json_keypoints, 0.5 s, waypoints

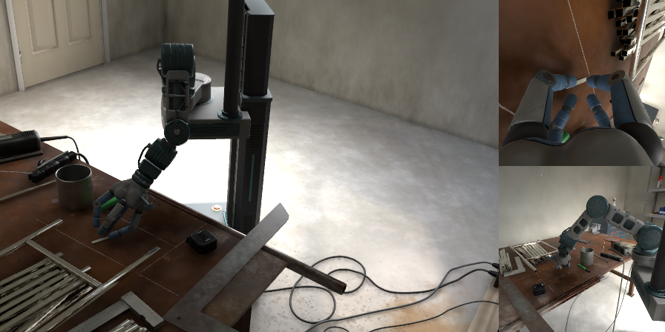R 354 629 37, 61 29 -74, 78 -41 48, 33, tips 0 -26 158, 26 0 157, 0 26 157, -26 0 157. Camera 235 1926 1002, -18 -84 -50, -98 17 7
{"arm": {"points": [281.2, 594.1, 125.8, 333.4, 639.9, 24.3, 375.0, 618.1, 50.0], "thumb": [0.0, -26.0, 157.6], "index": [25.8, 0.0, 157.4], "middle": [0.0, 26.5, 157.3], "ring": [-26.0, 0.0, 157.4]}}

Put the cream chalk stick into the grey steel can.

{"arm": {"points": [282.3, 594.1, 120.8, 333.3, 639.6, 18.7, 375.1, 617.9, 43.8], "thumb": [0.0, -26.2, 157.9], "index": [26.0, 0.0, 157.7], "middle": [0.0, 26.6, 157.9], "ring": [-26.8, 0.0, 157.7]}}
